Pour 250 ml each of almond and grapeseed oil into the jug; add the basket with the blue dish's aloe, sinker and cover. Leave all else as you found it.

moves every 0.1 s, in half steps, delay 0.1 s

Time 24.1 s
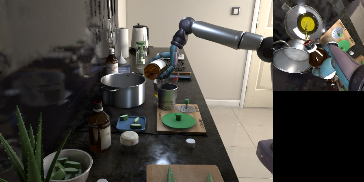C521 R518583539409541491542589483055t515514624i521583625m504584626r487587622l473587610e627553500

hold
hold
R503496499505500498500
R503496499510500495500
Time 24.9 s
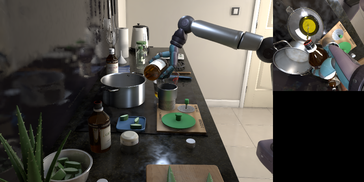C521 R518583539411545495545589491055t515513624i521583625m504584626r487587622l473587610e626553498

R503496499510500495500
hold
hold
hold
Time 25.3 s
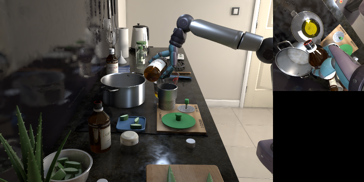C521 R518583539413549499549587498055t515513624i521583625m504584626r487587622l473587610e625554497

hold
hold
hold
hold
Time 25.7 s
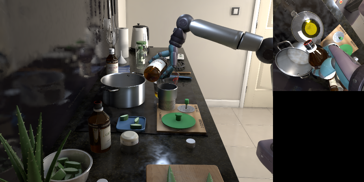C521 R518583539413549499549587498055t515513624i521583625m504584626r487587622l473587610e625554497

hold
hold
hold
hold
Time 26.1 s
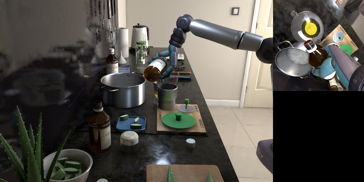C521 R518583539413549499549587498055t515513624i521583625m504584626r487587622l473587610e625554497

hold
R504496501507500498500
R504492501515500494500
R504490501525500490500
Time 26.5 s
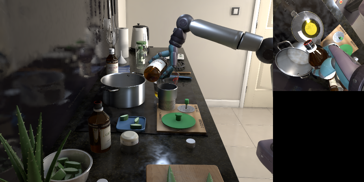C521 R518583539413549499549587498055t515513624i521583625m504584626r487587622l473587610e625554497

R504488501533502484500
R504486501538502481500
R504482501540502482500
R505480504542500483500
